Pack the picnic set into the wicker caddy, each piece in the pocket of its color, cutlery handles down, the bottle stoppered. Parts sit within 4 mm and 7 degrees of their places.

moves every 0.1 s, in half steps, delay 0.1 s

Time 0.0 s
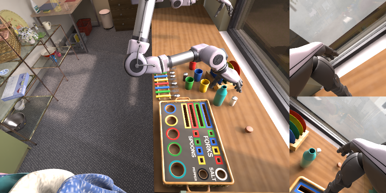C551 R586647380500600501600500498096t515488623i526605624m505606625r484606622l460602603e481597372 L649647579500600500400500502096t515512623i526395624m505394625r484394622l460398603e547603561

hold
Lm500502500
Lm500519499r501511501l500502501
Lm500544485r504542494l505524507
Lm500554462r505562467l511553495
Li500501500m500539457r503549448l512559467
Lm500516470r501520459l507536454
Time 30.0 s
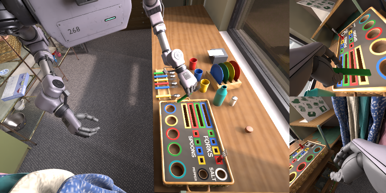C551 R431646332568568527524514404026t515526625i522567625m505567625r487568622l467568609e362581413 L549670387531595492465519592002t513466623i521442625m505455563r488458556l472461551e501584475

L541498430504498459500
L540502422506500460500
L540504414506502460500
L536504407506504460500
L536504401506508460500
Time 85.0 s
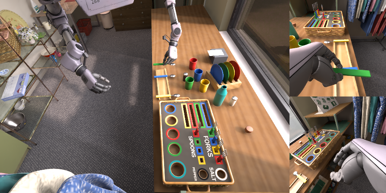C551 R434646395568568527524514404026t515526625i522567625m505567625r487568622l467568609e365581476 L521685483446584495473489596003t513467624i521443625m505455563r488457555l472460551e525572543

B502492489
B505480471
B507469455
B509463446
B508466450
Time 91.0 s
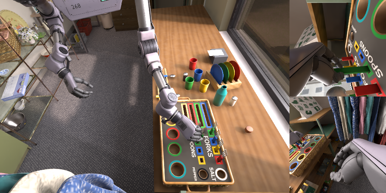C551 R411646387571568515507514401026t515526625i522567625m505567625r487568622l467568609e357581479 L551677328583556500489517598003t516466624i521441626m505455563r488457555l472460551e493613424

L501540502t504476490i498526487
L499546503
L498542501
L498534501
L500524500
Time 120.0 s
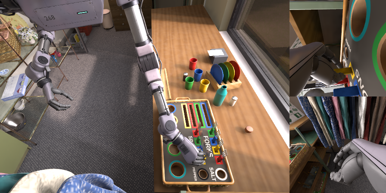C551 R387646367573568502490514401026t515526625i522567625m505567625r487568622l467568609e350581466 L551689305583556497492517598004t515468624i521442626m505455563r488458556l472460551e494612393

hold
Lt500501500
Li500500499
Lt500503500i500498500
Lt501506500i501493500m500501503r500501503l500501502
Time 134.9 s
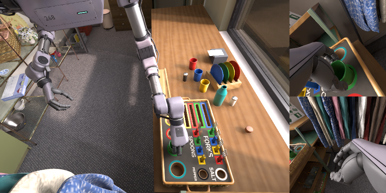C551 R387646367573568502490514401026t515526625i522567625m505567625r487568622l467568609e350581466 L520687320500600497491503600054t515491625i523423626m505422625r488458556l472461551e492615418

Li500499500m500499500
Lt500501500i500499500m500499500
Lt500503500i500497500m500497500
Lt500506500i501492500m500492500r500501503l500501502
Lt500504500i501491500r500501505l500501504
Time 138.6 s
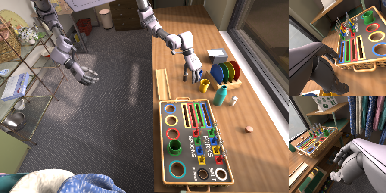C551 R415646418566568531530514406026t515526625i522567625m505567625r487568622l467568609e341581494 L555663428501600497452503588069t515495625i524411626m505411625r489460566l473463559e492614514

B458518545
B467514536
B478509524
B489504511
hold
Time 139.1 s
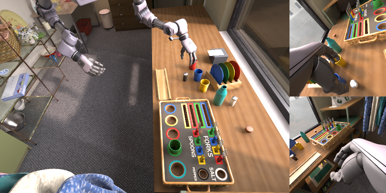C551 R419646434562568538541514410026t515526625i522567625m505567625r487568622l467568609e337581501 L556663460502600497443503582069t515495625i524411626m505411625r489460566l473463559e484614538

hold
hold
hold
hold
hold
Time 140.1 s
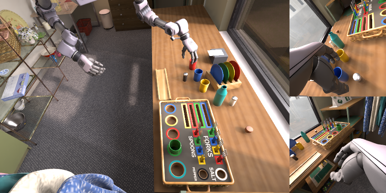C551 R419646434562568538541514410026t515526625i522567625m505567625r487568622l467568609e336581501 L561667466502600498438502579069t515495625i524411626m505411625r489460566l473463559e487613541

L550538576502482500500
L549538578502482500500
L548536576502482500500
L544534573500480500500
L541532565500482500500
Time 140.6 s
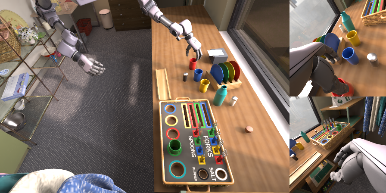C551 R419646434562568538541514410026t515526625i522567625m505567625r487568622l467568609e336581501 L575678488500600500425500566069t515495625i524411626m505411625r489460566l473463559e496606553

L529528549500486500500
L518522530500490500500
L508512513
L504504503
L502500500
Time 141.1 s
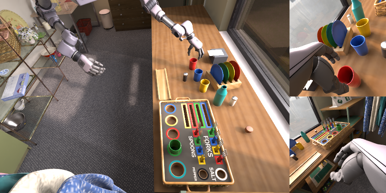C551 R419646434562568538540514410026t515526625i522567625m505567625r487568622l467568609e337581501 L579683496500600500420500560069t515495625i524411626m505411625r489460566l473463559e498605554

hold
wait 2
L500500498
L499500496
hold
hold
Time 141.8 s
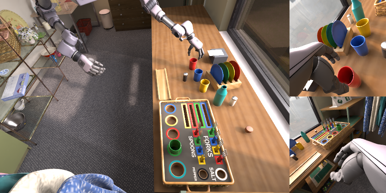C551 R419646434562568538540514410026t515526625i522567625m505567625r487568622l467568609e337581501 L580683495500600500420500560069t515495625i524411626m505411625r489460566l473463559e498605554

hold
L498518500
L496536501
L494546501500500502500
L496544501
L500540500
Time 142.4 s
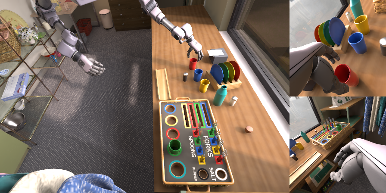C551 R418646434562568538540514410026t515526625i522567625m505567625r487568622l467568609e337581501 L579690495499600500420500560069t515495625i524411626m505411625r489460566l473463559e497608548

L500534500
L500520502
hold
hold
hold
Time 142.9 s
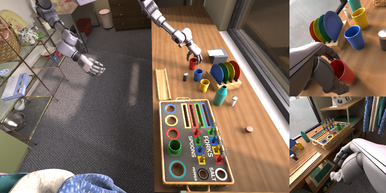C551 R419646434562568538540514410026t515526625i522567625m505567625r487568622l467568609e337581501 L579695495500600500420500560069t515495625i524411626m505411625r489460566l473463559e497609545

Lt500497500i500502500m500504500
Lt500496500i500503500m500505500
Lt500496500i500503500m500505500
Lt500496500i500503500m500505500
Lt500496500i500503500m500505500
Lt500496500i500503500m500505500
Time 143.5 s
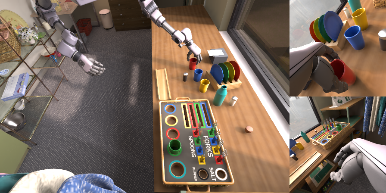C551 R419646434562568538540514410026t515526625i522567625m505567625r487568622l467568609e337581501 L579695495499600500420500560057t515490625i524416626m505419625r489460566l473463559e497609545

Lt500496500i500504500m500505500
Lt500501500i500504500m500499500
Li500504500m500499500
Li500505500
Li499505500
Li500501500
Lt501493499i500502499m500503499r500500499
Lt501487499i500505499m500506499r500500497l500500498
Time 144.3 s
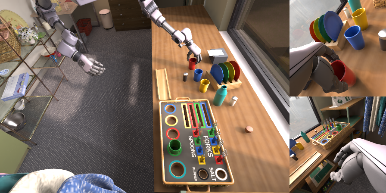C551 R419646434562568538540514410026t515526625i522567625m505567625r487568622l467568609e337581501 L579695495499600500420500560055t515491625i523423626m505419626r489460566l473463559e497609545

Lt501484499i499508499m500507499
Lt501486499r500500497l500500497
L500492498t501485499i499510499m500508499r500500497
L500476500l500500498
L499456494r500500497l500500498
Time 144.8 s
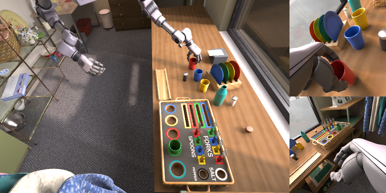C551 R419646434562568538540514410026t515526625i522567625m505567625r487568622l467568609e337581501 L579694495499600500420500560051t515488625i523423626m505421625r489460561l473463556e497608546

L497438480502496502500
L497426458503488504500t501484498i499508499r500499497l500499498
L494422436503482506500
L490424421503480504500
L487428413502478502500m500507498r500499499l500499498
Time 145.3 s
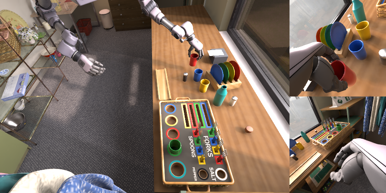C551 R419646434562568538540514410026t515526625i522567625m505567625r487568622l467568609e337581501 L578679488497600501416497554050t515488625i523424626m505422626r488459557l473462553e496608548

L486434409500478502500
L490444411500478502500
L494456420500480502500t500484498r500499499l500499499
L494468438500484502500
L496482466502492502500
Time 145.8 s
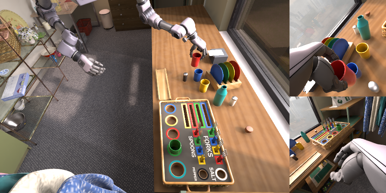C551 R419646434562568538540514410026t515526625i522567625m505567625r487568622l467568609e337581501 L575663465495600501407495537050t515488624i523424626m505422625r488458556l472461551e493614528

L498492486
L499498496500500500500
hold
hold
hold
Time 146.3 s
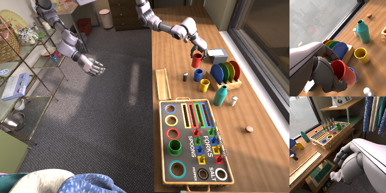C551 R419646434562568538540514410026t515526625i522567625m505567625r487568622l467568609e337581501 L574661461495600502406494533050t514488624i523424626m505421625r488457556l472460551e492614522

B501500499
Lt502484498 B503499492
B506496479
B511494464
B515491450
B518490439
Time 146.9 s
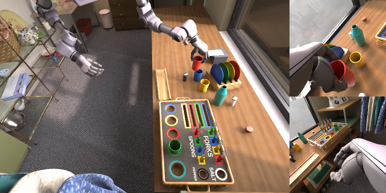C551 R415646431565568534534514407026t515526625i522567625m505567625r487568622l467568609e338581505 L572661446495600502408494540050t514488624i523424626m505421625r488457556l472460551e496614511

B520488430
B522487425
B523486423
B522487426
B520488432
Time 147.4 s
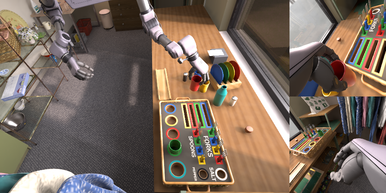C551 R402646422571568518511514402026t515526625i522567625m505567625r487568622l467568609e344581511 L558661401495600503420494560050t514488624i523423626m505421625r488457556l472460551e499614484

B518490439
B514492451
B510494466
B506497480
hold
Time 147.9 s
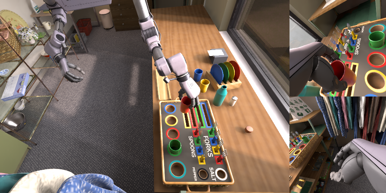C551 R389646417573568503491514401026t515526625i522567625m505567625r487568622l467568609e350581516 L538661366496600504434494575050t515488624i523423626m505421625r488457556l472460551e497614459

hold
hold
hold
hold
hold
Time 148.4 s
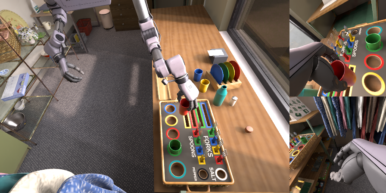C551 R389646417573568503490514401026t515526625i522567625m505567625r487568622l467568609e351581517 L537661364496600504434494575050t514488624i523423626m505421625r488457556l472460551e497614458

L488508484500496500500
L476520465499490498500
L459530443496486498500
L448538431496482498500
L443540425496480498500
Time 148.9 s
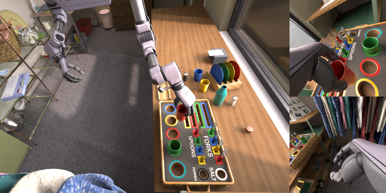C551 R389646417573568503490514401026t515526625i522567625m505567625r487568622l467568609e351581517 L530667354497600502428496569050t514488624i523423626m505421625r488457556l472460551e487614447

L443538428498482497500
L456534445498486497500
L472526466498490497500
L486516485
hold
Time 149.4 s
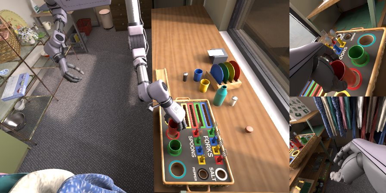C551 R389646417573568503490514401026t515526625i522567625m505567625r487568622l467568609e351581517 L520674341499600500420499560050t515488624i523423626m505421625r488457556l472460551e479610433

hold
Lt503484498
hold
hold
L503500500
L504500502t500484498
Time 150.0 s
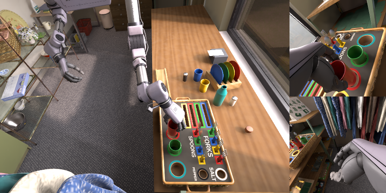C551 R389646417573568503490514401026t515526625i522567625m505567625r487568622l467568609e351581517 L520674341499600500420499560050t516488624i523423626m505422625r488457556l472460551e479610433

hold
hold
hold
L500508497500500497500
L499516496502500493500
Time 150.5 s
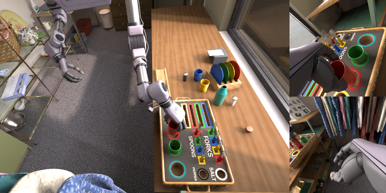C551 R389646417573568503490514401026t515526625i522567625m505567625r487568622l467568609e351581517 L521675342499600500420499560050t515488624i523423626m505422625r488457556l472460551e479610433

L496526495
L498534497499500496500
L500540500
L500538500
L502530499
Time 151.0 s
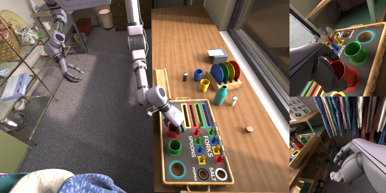C551 R389646417573568503490514401026t515526625i522567625m505567625r487568622l467568609e351581517 L520683341503600500420502560050t515488624i523423626m505422625r488457556l472460551e479609430

L500522500
L501512502
Lt500488499i500506499m500505499
Lt500496500i500502500m500502500
Lt500501500i500499500m500499500
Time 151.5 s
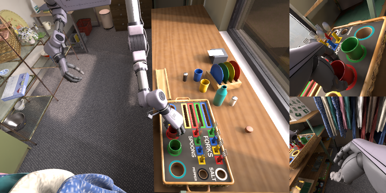C551 R389646417573568503490514401026t515526625i522567625m505567625r487568622l467568609e351581517 L521687341503600500420502560051t515488624i523423626m505421625r488457556l472460551e480608428

hold
Li500499500m500499500
Lt500501500i500499500m500499500
Lt500503500i500497500m500497500
Lt500506500i501492500m500494500r500501503l500501502
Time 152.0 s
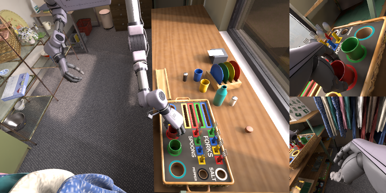C551 R389646417573568503490514401026t515526625i522567625m505567625r487568622l467568609e351581517 L521687341503600500420502560055t515490624i523421626m505420626r488457556l472460551e480608428

Li501491500m500493500r500502506l501502505
Lt500502500r500503506l501502506
Lt500499500m500498500r500501506l500501505
Lr500500504l500500504
Lr500500503
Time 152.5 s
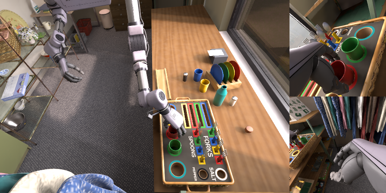C551 R389646417573568503490514401026t515526625i522567625m505567625r487568622l467568609e351581517 L521687341503600500420502560068t515495624i524412626m505412626r489460563l473462557e480608428

hold
L500496500r500500501
L500480500
L501464502t500501500i500499500m500498500
L507456512501496502500
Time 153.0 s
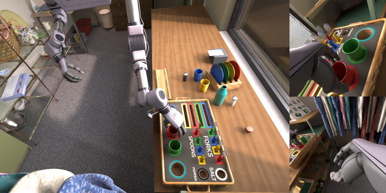C551 R389646417573568503490514401026t515526625i522567625m505567625r487568622l467568609e351581517 L521683341503600500420502560067t515494624i524412626m505412626r489460566l473462559e479609430

L519460528501492502500
L537478555500484500500t500501500
L550498580498478501500
L557508595498476501500
L560508595498478501500
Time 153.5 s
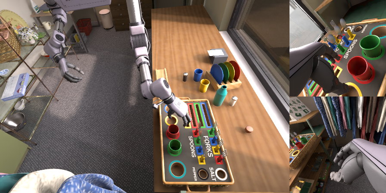C551 R389646417573568503491514401026t515526625i522567625m505567625r487568622l467568609e351581517 L529678354502600500413501550069t515495624i524411626m505411625r489460566l473462559e481613441

L558506597498478501500
L556506598499478498500
L555506599499480498500
L551504597499482498500
L552504599500484500500
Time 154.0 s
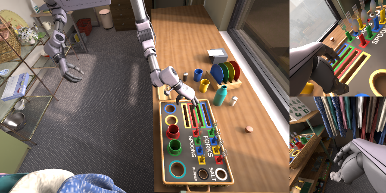C551 R389646417573568503491514401026t515526625i522567625m505567625r487568622l467568609e351581517 L545679382502600498405502531069t515495624i524411626m505410625r489460566l473462559e492616466

L550506600500484500500
L552506601499484498500
L549506601500484497500
L548506599500484500500
L548506599501484502500
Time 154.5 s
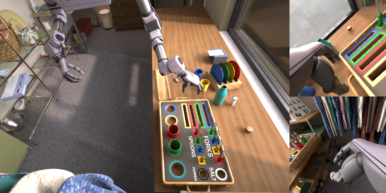C551 R389646417573568503491514401026t515526625i522567625m505567625r487568622l467568609e351581517 L558681408503600498402503517069t515495624i524411626m505410625r489460566l473462559e504610487

L547508602501484502500
L545506599501484502500
L545506602501482502500
L546504601501482502500
L546502601501480502500
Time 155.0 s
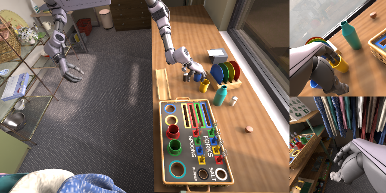C551 R389646417573568503491514401026t515526625i522567625m505567625r487568622l467568609e351581517 L569682432502600499400502503069t515496624i524411626m505410625r489460566l473462559e514600501

L546500601502480503500
L542498596501480502500
L540496590501478502500
L533500570501482502500
L522502546502488499500
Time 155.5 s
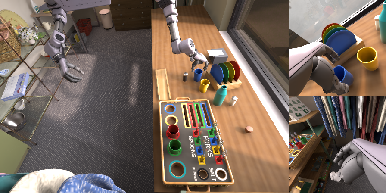C551 R389646417573568503491514401026t515526625i522567625m505567625r487568622l467568609e351581517 L580682458500600499401500484069t515495624i524411626m505410625r489460566l473462559e526584513

L510502523
L503502508500498500500
hold
hold
hold
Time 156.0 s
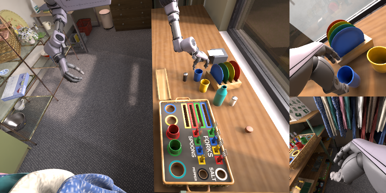C551 R389646417573568503490514401026t515526625i522567625m505567625r487568622l467568609e351581517 L582683461500600500402500481069t515495624i524411626m505410625r489460566l473462559e527583513

hold
L497500500
hold
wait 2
L500518500
L502536499
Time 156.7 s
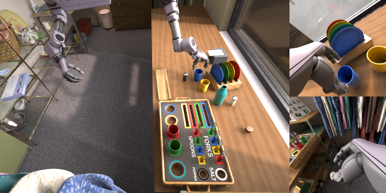C551 R389646417573568503490514401026t515526625i522567625m505567625r487568622l467568609e351581517 L582683461500600500402500481069t515496624i524411626m505410625r489460566l473462559e526584513

L498544497
L500544497
L500540500
L500534500
L500520500
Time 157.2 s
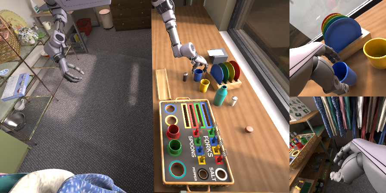C551 R389646417573568503490514401026t515526625i522567625m505567625r487568622l467568609e351581517 L582694461500600500402500481069t515496624i524411626m505410625r489460566l473462559e519594507

hold
L500500500
hold
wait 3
L503498500
hold
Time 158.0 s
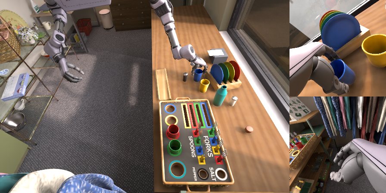C551 R389646417573568503490514401026t515526625i522567625m505567625r487568622l467568609e351581517 L582695461500600500402500481069t515496624i524411626m505410625r489460566l473462559e519595506

hold
hold
L497502500
Lt500499500m500502500
L497500500t500495500i500503500m500505500
hold
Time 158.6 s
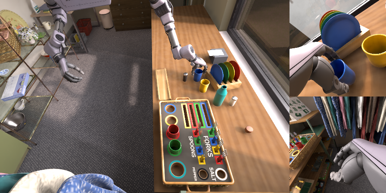C551 R389646417573568503490514401026t515526625i522567625m505567625r487568622l467568609e351581517 L582695461500600500402500481067t515494624i524412626m505413626r489460566l473462559e518595506

Lt500495500m500505500
Lt500496500i500503500m500505500
Lt500496500i500503500m500505500
Lt500496500i500503500m500505500
Lt500501500i500504500m500501500
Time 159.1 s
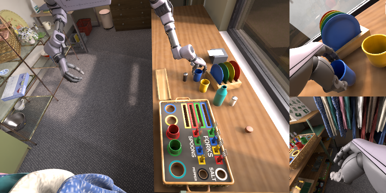C551 R389646417573568503490514401026t515526625i522567625m505567625r487568622l467568609e351581517 L582695461500600500402500481055t515488624i524417626m505419626r489460566l473462559e518595506

hold
Li500504500
Li500505500
Li499505500
Li500503500
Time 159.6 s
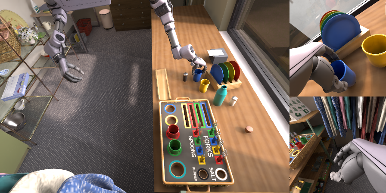C551 R389646417573568503490514401026t515526625i522567625m505567625r487568622l467568609e351581517 L582695461500600500402500481054t515490624i523422626m505419626r489460566l473462559e518595506

Lt500493500i500502499m500503499
Lt501487499i500504499m500506499r500500497l500500498
Lt501483498i500507498m500507498
L500498500t501485499i499508499r500500497l500500497
L499486498t501485498i499509499m500508498r500500497
L498470497m500508499l500500498
